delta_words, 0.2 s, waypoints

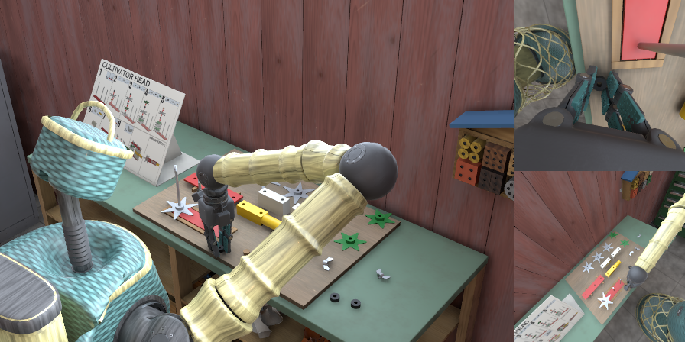R -135 1160 1449, 0 100 -1, 88 0 48, 20. Camera 1194, -2 54 84, 100 3 0

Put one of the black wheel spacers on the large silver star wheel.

R up 32 away 1 tipaway 0 close 8
